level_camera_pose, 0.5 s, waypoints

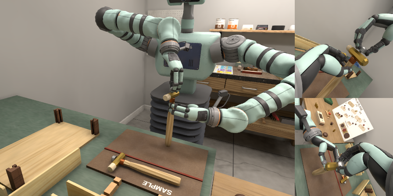R 91 167 552, -3 100 3, 15 3 -99, 14, tips 12 25 105, 20 51 104, 6 52 105. L 94 230 548, -76 0 65, 64 12 76, 10, tips 14 -28 105, 19 -52 105, 5 -50 105. Base. Camera 1260, 1 35 94, 100 -3 0
R523542388497600503515503401014t500500500i500500500m500500500 L524557387424500565564512576010t500500500i500500500m500500500 B500500500

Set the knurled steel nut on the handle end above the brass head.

R523542388499600503421501438000t502511497i499496499m500494498 L524558387424500565564512576000t502476490i499511496m500512494
